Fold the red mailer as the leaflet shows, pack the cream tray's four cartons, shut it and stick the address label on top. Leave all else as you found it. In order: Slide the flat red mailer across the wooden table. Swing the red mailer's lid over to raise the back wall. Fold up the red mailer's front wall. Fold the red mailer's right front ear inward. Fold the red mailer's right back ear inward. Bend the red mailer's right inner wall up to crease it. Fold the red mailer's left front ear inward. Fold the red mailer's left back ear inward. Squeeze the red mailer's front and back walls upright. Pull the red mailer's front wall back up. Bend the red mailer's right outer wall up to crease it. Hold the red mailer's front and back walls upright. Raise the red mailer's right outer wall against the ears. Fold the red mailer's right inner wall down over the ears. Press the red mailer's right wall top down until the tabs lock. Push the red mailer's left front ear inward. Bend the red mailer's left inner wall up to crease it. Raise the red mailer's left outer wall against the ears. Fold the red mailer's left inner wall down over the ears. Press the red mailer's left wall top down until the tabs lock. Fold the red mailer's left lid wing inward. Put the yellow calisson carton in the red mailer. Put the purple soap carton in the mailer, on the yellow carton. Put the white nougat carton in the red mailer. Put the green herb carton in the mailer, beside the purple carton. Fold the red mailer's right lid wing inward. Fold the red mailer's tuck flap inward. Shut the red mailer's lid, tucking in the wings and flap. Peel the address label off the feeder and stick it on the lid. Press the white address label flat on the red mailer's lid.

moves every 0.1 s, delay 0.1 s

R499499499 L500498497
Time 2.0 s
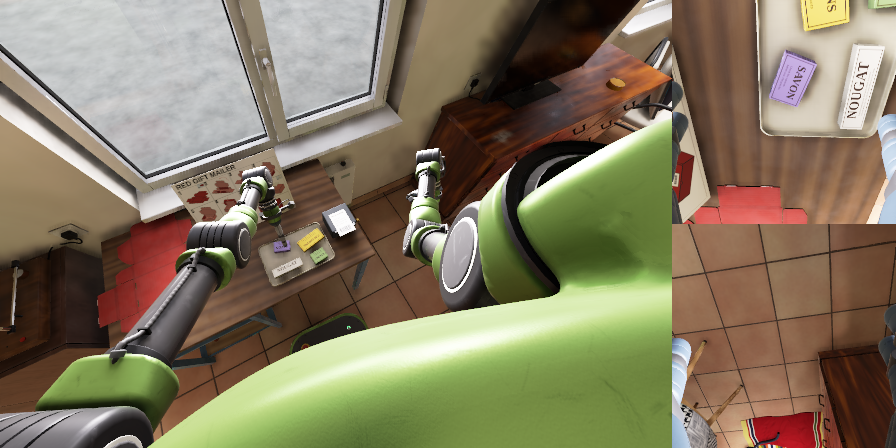C563 R585715375500600500460500591126t500425646i512574647m488574647e556640309 L443715354500600500540500409126t500575645i512426647m488426647e440616295 E477563

B500502500
B499508501
R499498498 B498516501
R498497497 B497524501
L496498495 B497532502
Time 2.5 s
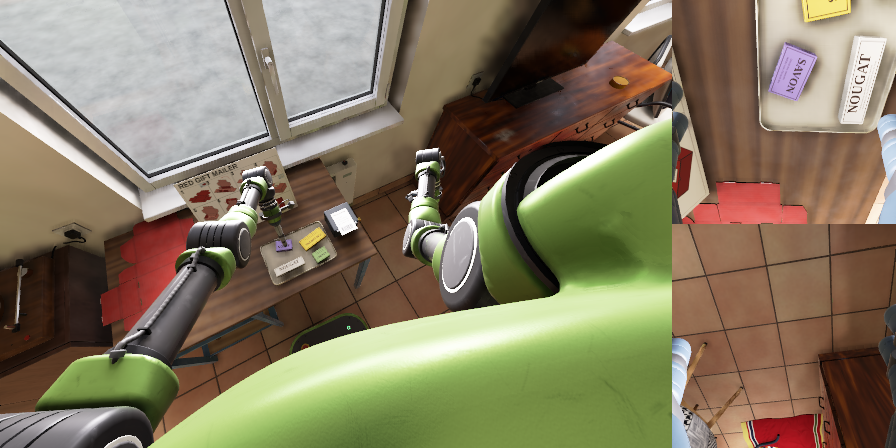C563 R583715374500600499460500591126t500425646i512574647m488574647e554640307 L441715354499600500540500409126t500575645i512426647m488426647e438616294 E477563

B496540503
B495548503
B494554503
B494559504
B493563504
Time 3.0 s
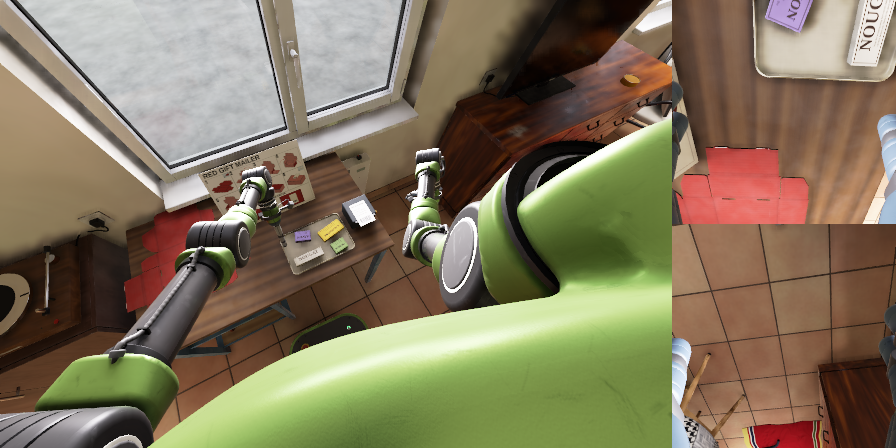C563 R584715374500600500460500591126t500425646i512574647m488574647e556640308 L442715354500600500540500409126t500575645i512426647m488426647e439615295 E477563

B493567505
B493571505
B493573505
B492575505
B492575505
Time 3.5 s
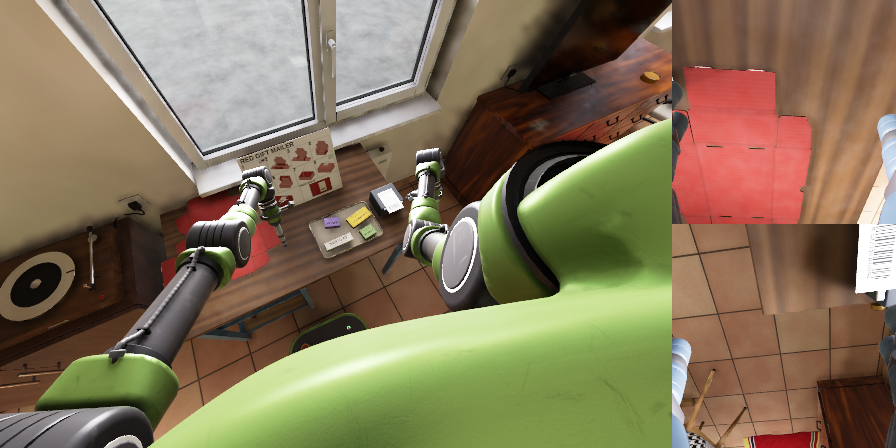C563 R585715374500600500460500591126t500425646i512574647m488574647e556640308 L442715354500600500540500409126t500575645i512426647m488426647e440615295 E477563

B492574505
B492572504
B492570505
B493567504
B493563504
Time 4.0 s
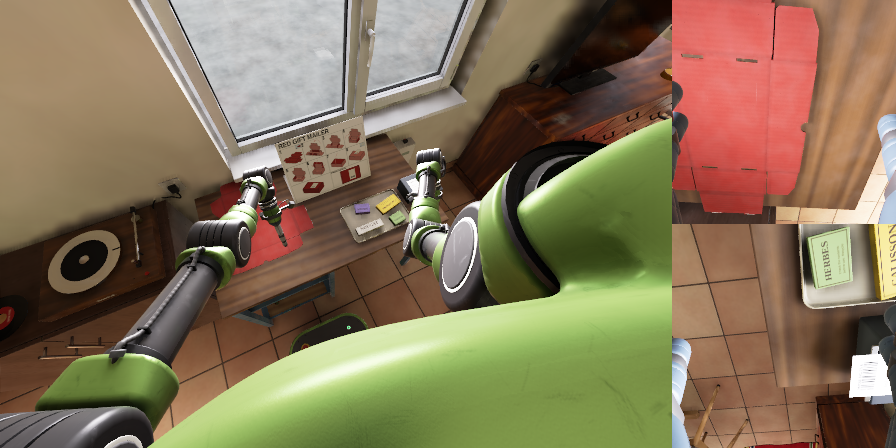C563 R585715375500600500460500591126t500425646i512574647m488574647e557640309 L443715355500600500540500409126t500575645i512426647m488426647e440615296 E477563

B494558504
B495552504
B495546503
B496539502
B497531502
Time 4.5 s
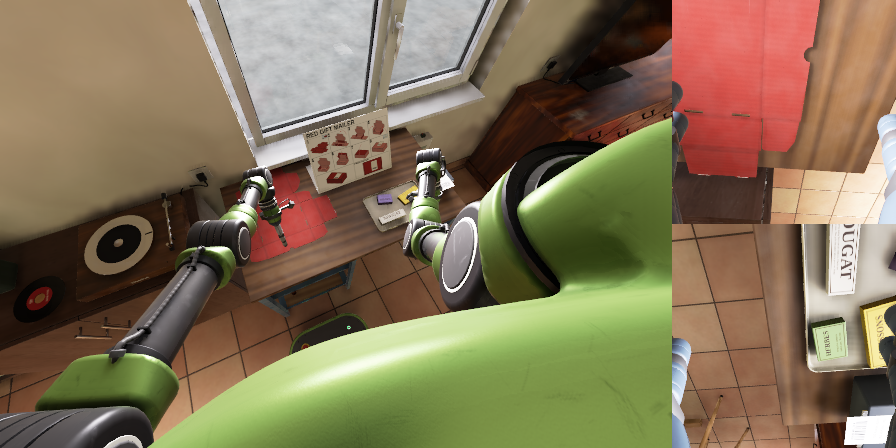C563 R585714375500600500460500591126t500425646i512574647m488574647e558640309 L443715355500600500540500409126t500575645i512426647m488426647e441615296 E477563

B498523502
B498515501
hold
hold
hold
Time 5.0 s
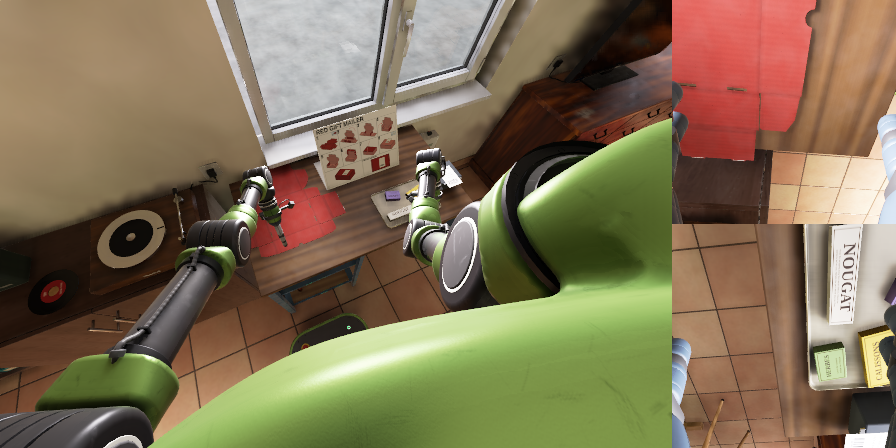C563 R585714375500600500460500591126t500425646i512574647m488574647e557640309 L443715355500600500540500409126t500575645i512426647m488426647e441615296 E477563

hold
hold
hold
hold
hold
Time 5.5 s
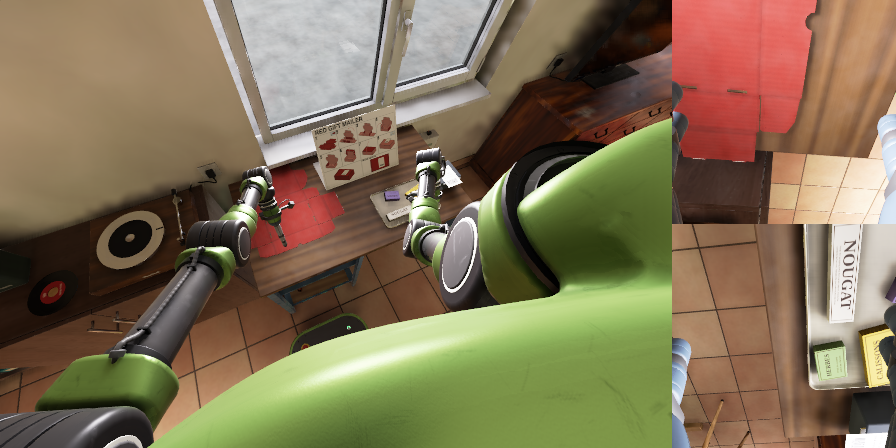C563 R585714375500600500460500591126t500425646i512574647m488574647e557640309 L443715354500600500540500409126t500575645i512426647m488426647e440615296 E477563

hold
hold
E507498
E529493
E559486
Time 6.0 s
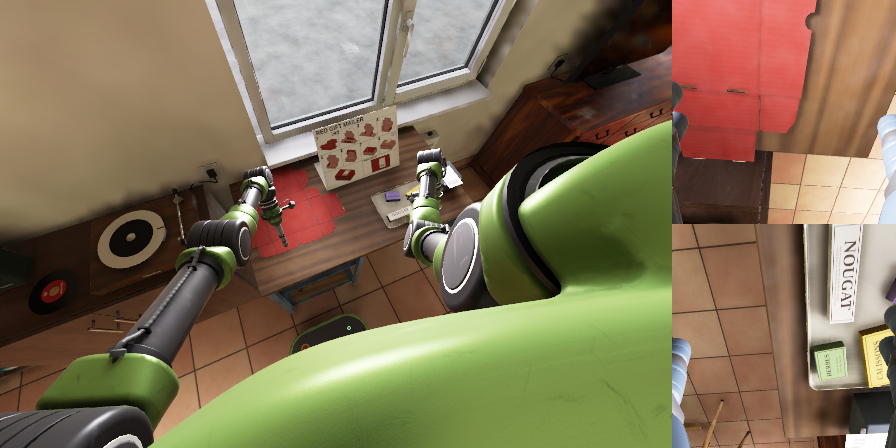C562 R592715369500600500465500594126t500425646i512574647m488574647e560640305 L449715357500600500535500406126t500575645i512426647m488426647e443615298 E480563

E583481
E586481
E565485
hold
hold
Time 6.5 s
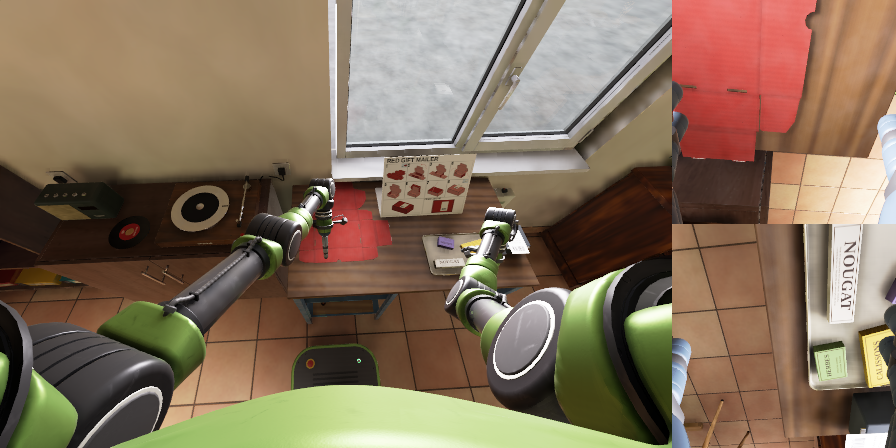C558 R632716330500600500497500600126t500425646i512574647m488574647e581642280 L493716365500600500503500400126t500575645i512426647m488426647e468617312 E499558

hold
hold
hold
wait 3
Le499504499
hold
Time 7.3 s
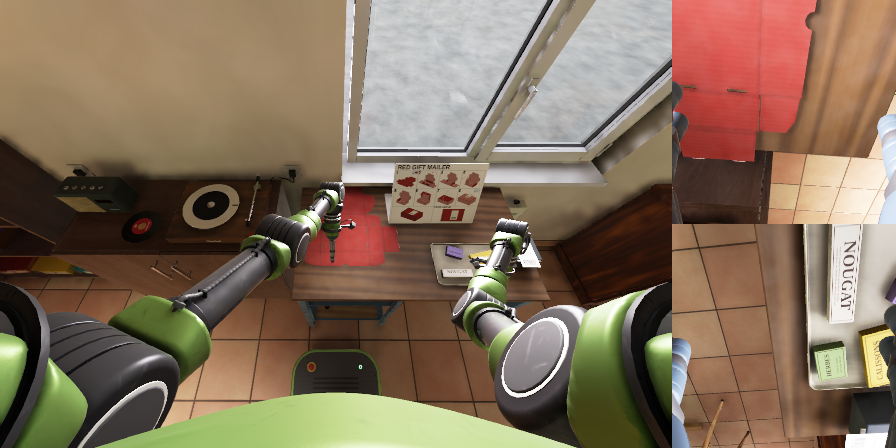C557 R634716327500600500499500600126t500425646i512574647m488574647e581642278 L495716365500600500501500400126t500575645i512426647m488426647e469617312 E500558

hold
R499499499
hold
hold
hold
R493499505504503500500 L494496505504501499500
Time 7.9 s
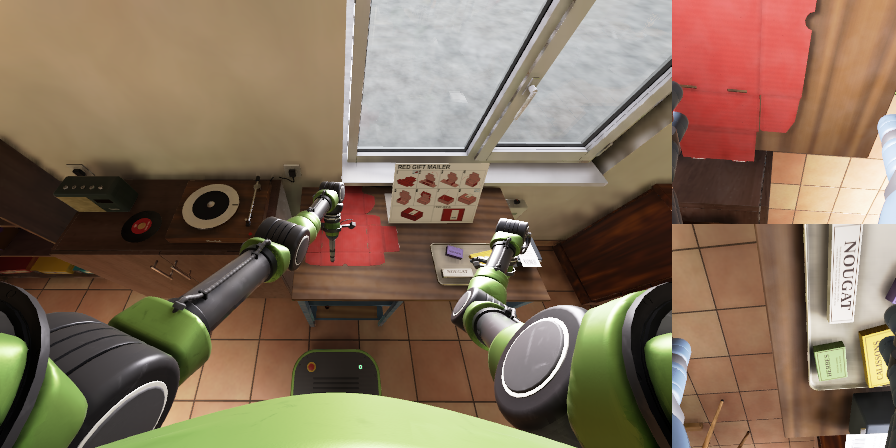C557 R634716327500600500499500600126t500425646i512574647m488574647e581642278 L495716365500600500501500400126t500575645i512426647m488426647e469618311 E500558

R486499511508506501500 L488494515508503497500
R475499521514511502500 L480490528514505495500
R465497529519515504500 L473486540519508493500
R455496539523520506500 L467482551524511493500
R448495545525523509500 L463479558527513492500
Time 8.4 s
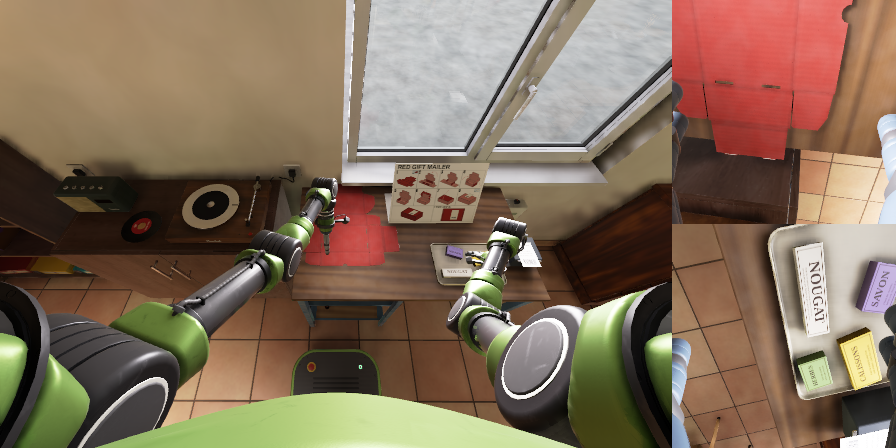C557 R624716336498598518514483598126t500425646i512574647m488574647e577645274 L488712377507598517494518402126t500575645i512426647m488426647e462626306 E500558

R444495550525525512500 L462479563529516492500
R442494551523526514500 L462479564531517492500
R441495552521526516500 L462478565533519492500
R441494553519526517500 L463478564534520491500
R440495552516525518500 L464477560533520492500
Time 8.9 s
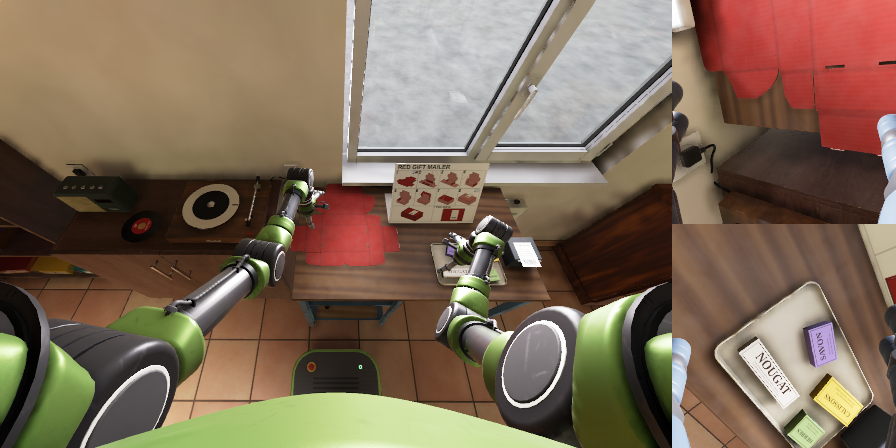C557 R603714357494588547549462578126t500425646i512574647m488574647e571647270 L475704403525582551477556420126t500575645i512426647m488426647e453629305 E500558

R440495552514524518500 L467477554530518493500
R439496552512524519500 L472479544525514495500
R439496552510523519500 L478483533520510496500
R439496552509523519500 L486489520513506498500
R439495551508522519500
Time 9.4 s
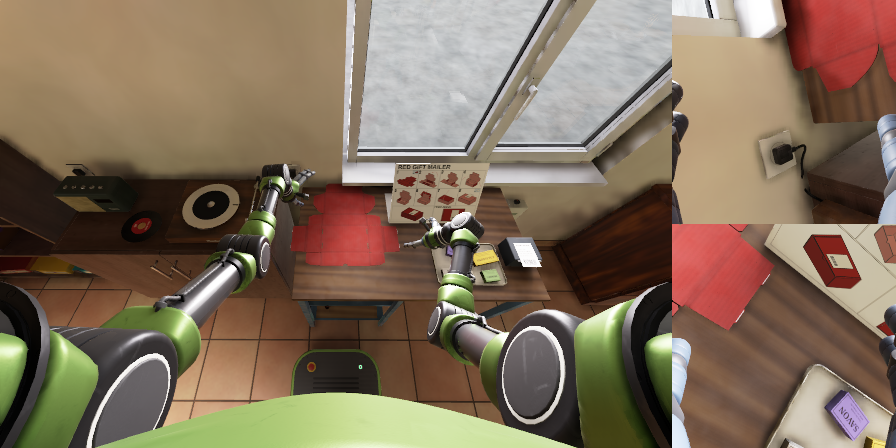C557 R580713378492578562579467552126t500425646i512574647m488574647e567647273 L465696421542560568469580448126t500575645i512426647m488426647e446627308 E500558

R439495551507522519500 L497497502
R439494551507521519500
R440493552506522519500
R441492553506522519500
R445492551505521518500
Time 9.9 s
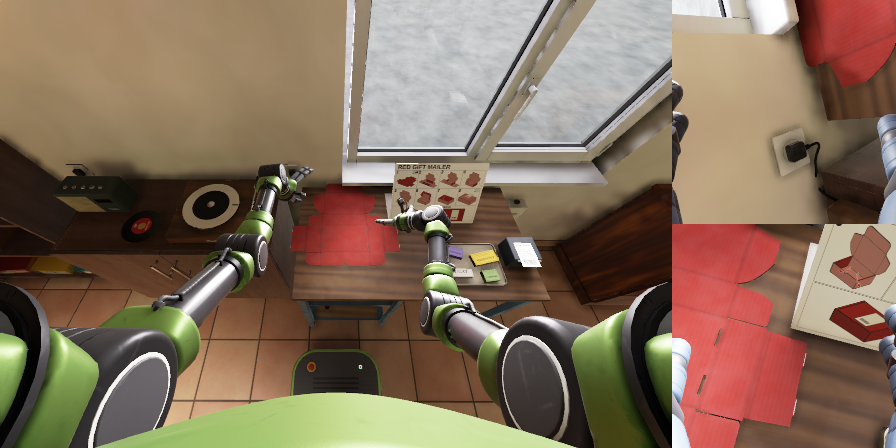C557 R556711398493571570596486524126t500425646i512574647m488574647e562645281 L464696422542559569469581450126t500575645i512426647m488426647e445627308 E500558

R450491548504520516500
R459492540503517513500
R468493531502513510500
R480495518502508506500
hold
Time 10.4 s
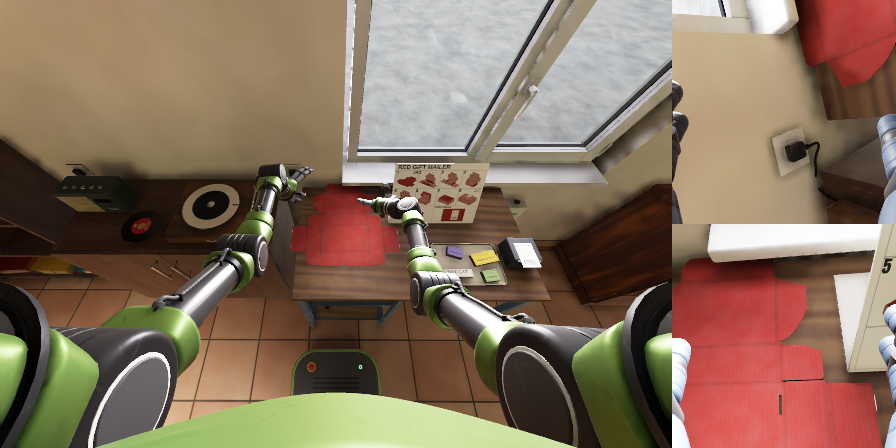C558 R541708414497567574600503501126t500425646i512574647m488574647e557639291 L464696421542559569469581450126t500575645i512426647m488426647e445627307 E500558

R496497502501502501500
hold
hold
R500499499
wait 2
L500498498
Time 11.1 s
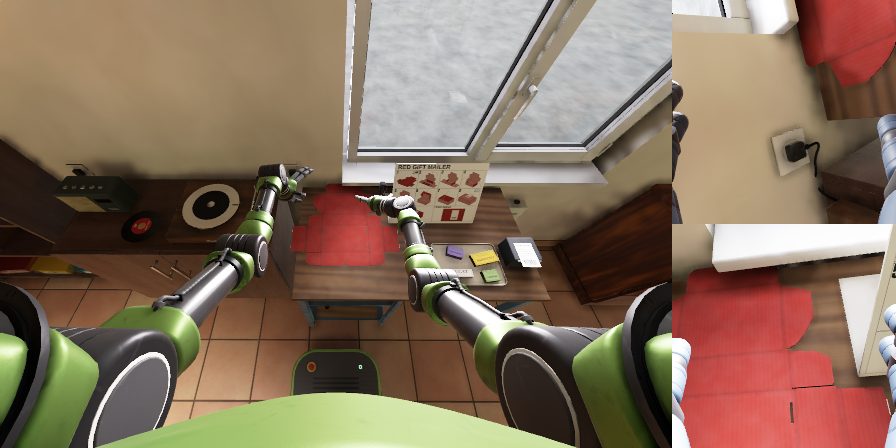C558 R540708414497567574600504500126t500425646i512574647m488574647e557639292 L464696421542559569469581450126t500575645i512426647m488426647e445627307 E500558

R500498498 L500497497
hold
R500498498
hold
hold
R500500499 L500500499
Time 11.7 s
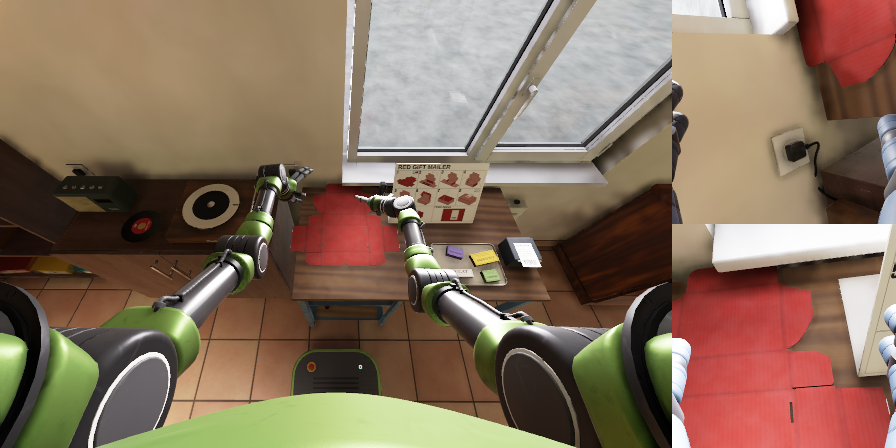C558 R540708414497567574600504500126t500425646i512574647m488574647e557639292 L464696421542559569469581450126t500575645i512426647m488426647e445627307 E500558

R500505499e500505503 L500505499e500503504
R500512499e500512503 L500512499e500510504
R500520498e500521503 L500521498e500519503
R500527498e500524504 L500528498e500522504
R500533499e500524506 L500533498e500522506
R500532499e500525506 L500532499e500523506
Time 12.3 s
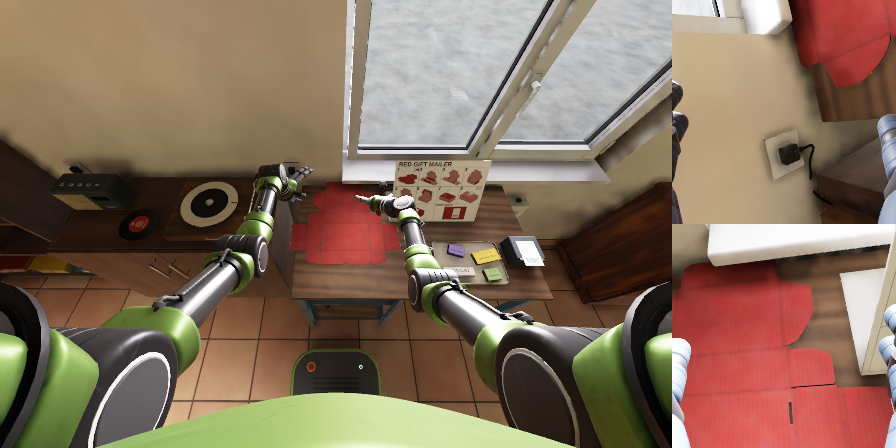C557 R540708414497567574600504500126t500425646i512574647m488574647e557640292 L464696421542559569469581450126t500575645i512426647m488426647e445628307 E500558

R500530499e500526505 L500530499e500524505
R500528499e500527504 L500528498e500526504
R500528498e500527503 L500528498e500526503
R500528498e500527504 L500527498e500526503
R500527499e500527503 L500527498e500525503
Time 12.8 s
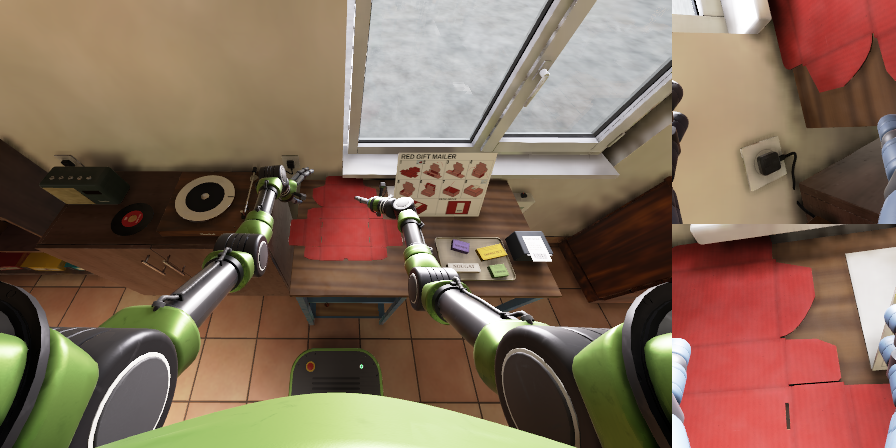C558 R540709414497567574600504500126t500425646i512574647m488574647e557640292 L464697421542559569469581450126t500575645i512426647m488426647e445628308 E500558

R500527499e500527503 L500526498e500526503
R500527499e500527503 L500527498e500526503
R500526499e500527503 L500527498e500526503
R500527499e500527503 L500528498e500525504
R500526499e500527503 L500527499e500525504
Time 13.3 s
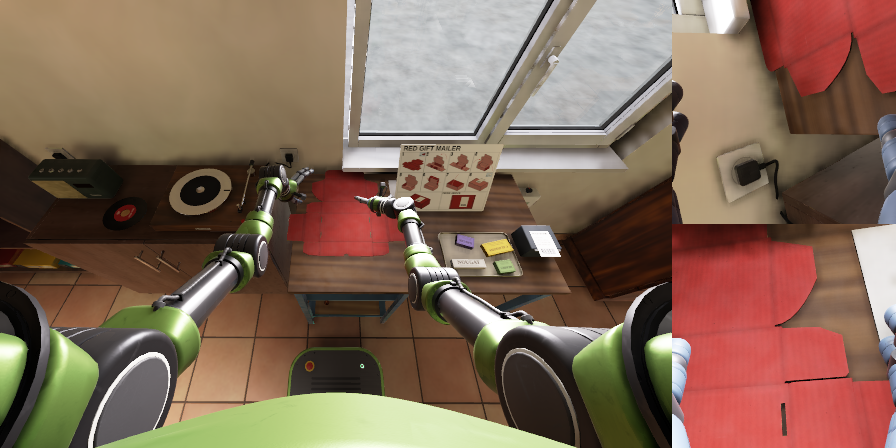C558 R540709414497567574600504500126t500425646i512574647m488574647e557639293 L464697421542559569469581450126t500575645i512426647m488426647e445627308 E500558

R500523499e500529501 L500523499e500527502
R500516499e500525500 L500516499e500523501
hold
hold
R499501498
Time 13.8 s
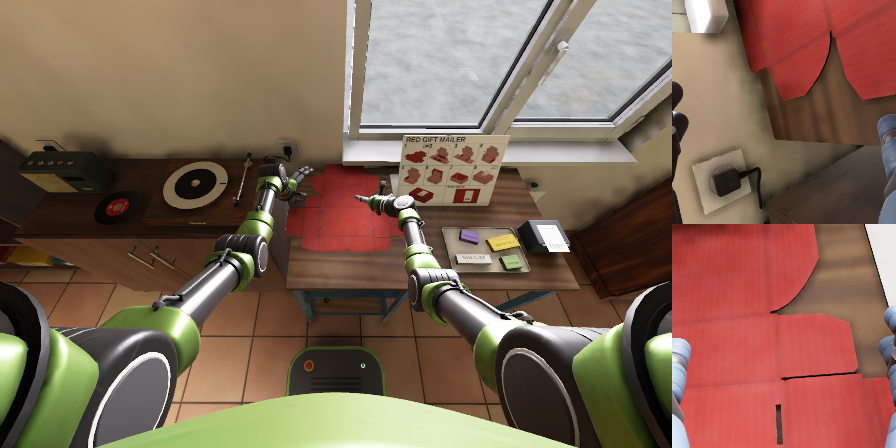C558 R540707414497567574600504500126t500425646i512574647m488574647e557639291 L464696421542559569469581450126t500575645i512426647m488426647e445627307 E500558

hold
hold
R500499499
hold
R500501499 L500501499
R500508498 L501508499
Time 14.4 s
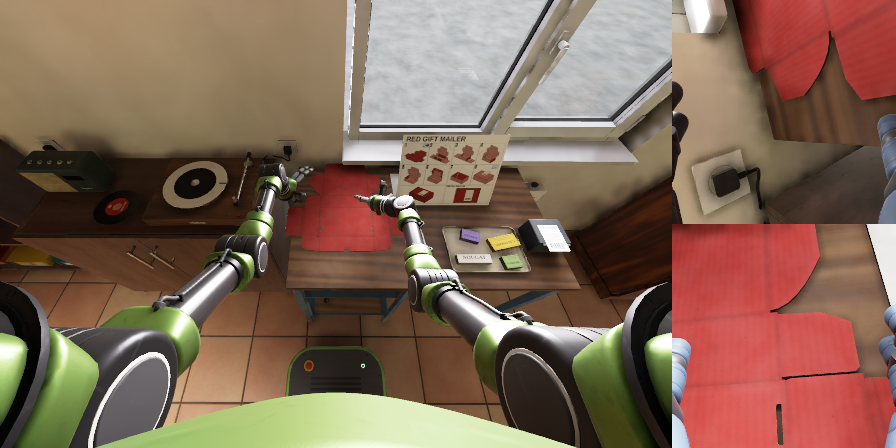C558 R540707414497567574600504500126t500425646i512574647m488574647e557639292 L464696421542559569469581450126t500575645i512426647m488426647e445627307 E500558

R500515498 L503514500500501500500
R501520498 L504520500
R501520497 L504520499
R500514492 L504514493
R498508485 L503507485
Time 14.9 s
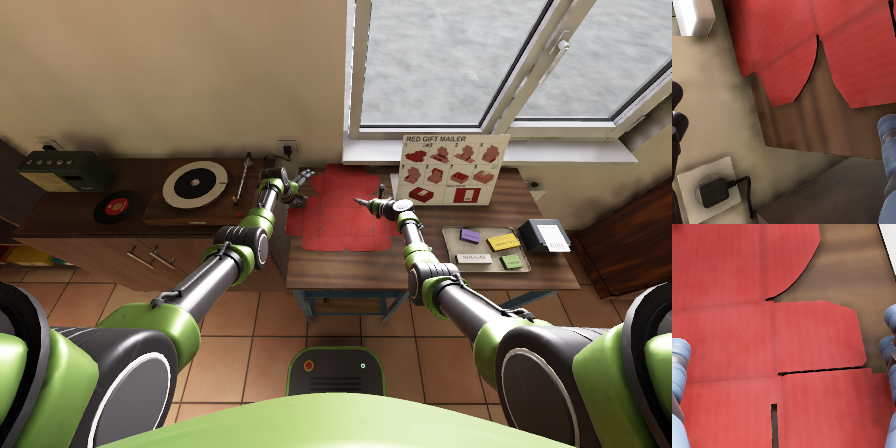C558 R540714414497567574600504500126t500425646i512574647m488574647e557637295 L466702421543559568469581450126t500575646i512426647m488426647e446623311 E500558

R497502478 L503501478
R497499474 L503501472
R497498471 L503500469500500499500t500503499
R497499468 L503500466
R497500463 L503500462
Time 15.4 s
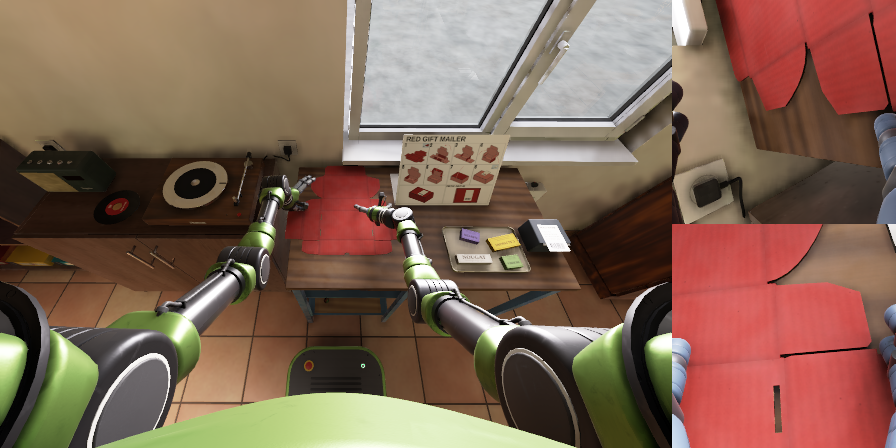C557 R539715404497567574600503500126t500425646i512574647m488574647e556644284 L467702411543559568469581450126t500574646i512426647m488426647e446634299 E500558

R497500459 L503500458t500504498
R498500457 L502501455
R499500456 L501501454
R500500456 L500501454t500504498
R500500457 L500501455
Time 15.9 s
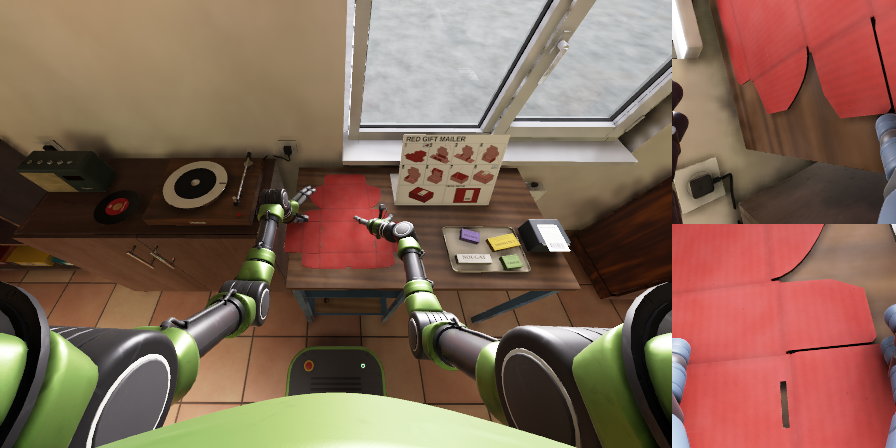C557 R539715389497567574600503500126t500425646i512574647m488575646e556650266 L467702397543559569469581450126t500574646i512426647m488426647e446644282 E500558

R500500458 L500500456
R500500461 L500500458
R500500464m500499501 L500501462500499500500t500504498
R500500468 L500501466t500504498
R500500473 L500501471
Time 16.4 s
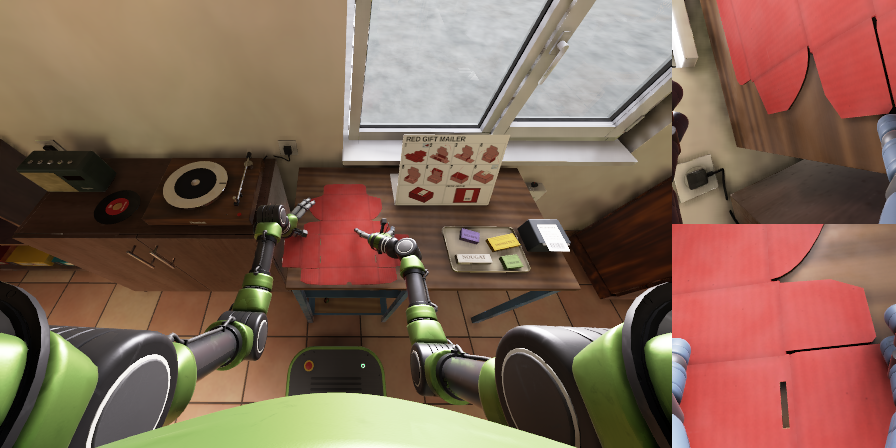C557 R539715375497567574600503500126t500425646i512574647m488575647e555652251 L468702383543559569469581450126t500575645i512426647m488426647e446650267 E500558

R500500477m500499500 L500501474
R500500480 L500501478t500504499
R501499485 L499499483
R503493494 L497493493
R503488503500500500500 L495487504501500499500t500505498
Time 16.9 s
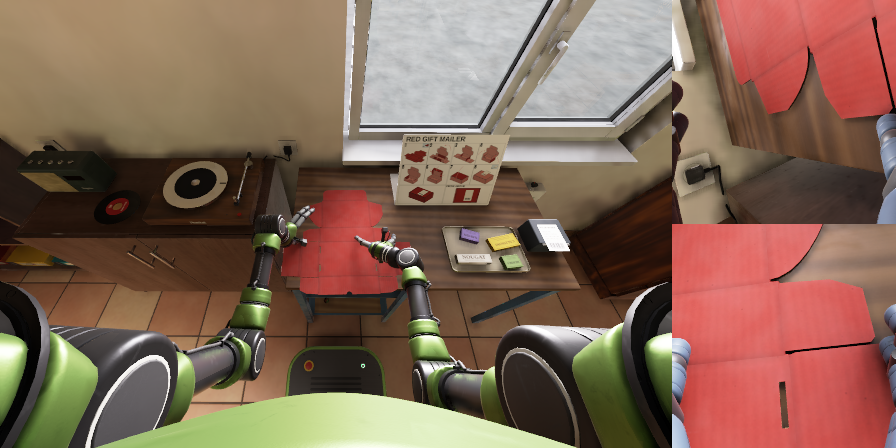C557 R539715368497567574600503500126t500425646i512574647m488574647e555653244 L467702375542559569469581450126t500576645i512426647m488426647e445651259 E500558

R497485513 L494483516503501497500
R488487521500500499500 L493483526507502494500t500498500
R473492529500500498500 L494486535511504492500t500497501
R460497536500500496500 L494490540514505490500t500497501
R449500542500500496500 L494491544516505489500t500498501
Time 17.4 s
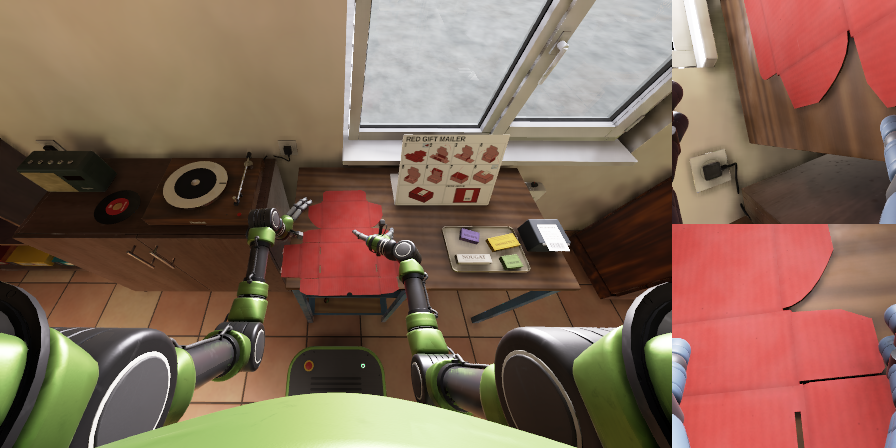C557 R533711376499567574600502500126t500425646i512574647m488574647e555652251 L465696385549549572474587459126t500576645i512426647m488426647e444650266 E500558

R444500545500500495500 L494493544517505488500
R444501544500500496500 L495494542516505489500
R450501539500499496500 L496496537514504491500
R461505529 L498501530510502494500
R474506518500499498500 L501505521
